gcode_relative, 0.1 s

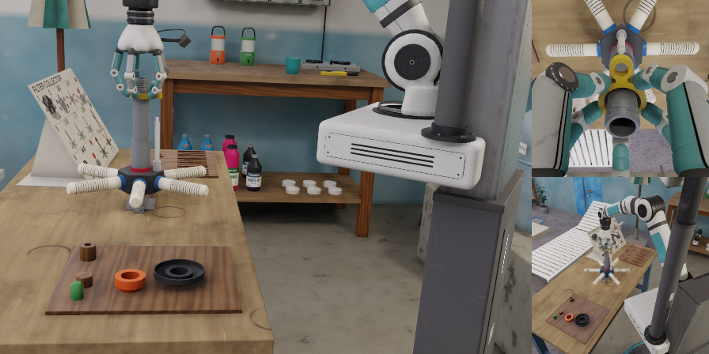R 652 110 267, 0 -1 -100, 33 94 -1, 42, tips 0 -29 145, 30 -9 146, 18 25 145, -16 23 146, -25 -8 146. Base. Camera -267 1235 482, 44 -85 -27, -88 -47 6

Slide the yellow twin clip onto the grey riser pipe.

G91 G1 X0.2 Y0.0 Z-6.6 A0.0 B0.0 C0.0 S27.7
M100 (index) 0.0 -0.9 0.0
M100 (middle) -0.1 1.0 1.0
M100 (ring) 0.2 1.2 0.0
